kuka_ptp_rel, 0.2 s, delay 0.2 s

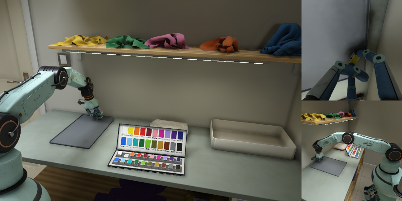R joints -6 66 44 -13 53 50, 719 30 839, 20 -16 -97, 77 -59 25, 34, tips 0 28 102, 21 11 147, -21 11 147. Torso joints 289. Base. Camera -494 -592 1476, 91 20 -36, 22 -98 2

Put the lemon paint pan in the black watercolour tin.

PTP_REL {A1 0.65, A2 -4.47, A3 6.58, A4 0.47, A5 -2.75, A6 -3.37}
GRIP(19.6)
